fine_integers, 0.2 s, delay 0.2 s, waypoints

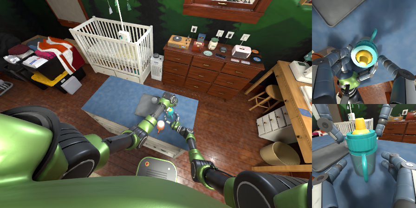R 566 -35 55, 87 45 -17, 46 -89 0, 82, tips 0 -50 146, 12 48 147, -12 49 147. L 589 -23 116, -7 6 -100, 75 -66 -9, 70, tips 0 44 145, 12 -43 147, -12 -42 146. Base. Camera 103 13 944, 53 11 -84, 19 -98 0
56577,-3532,5468,-21362,-5225,-17911,8181,0,-5005,14576,1152,4838,14671,-1152,4935,14682,58950,-2258,11635,-27853,-12632,578,6969,0,4388,14543,1152,-4340,14671,-1152,-4243,14633,0,0,0

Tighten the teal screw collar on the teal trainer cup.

58679,-2415,4989,-21382,-5233,-17878,6885,0,-4372,14576,1151,4042,14670,-1152,4201,14680,58944,-2220,10963,-27824,-12870,574,5591,0,3743,14544,1152,-3556,14671,-1151,-3463,14633,-42,-12,0
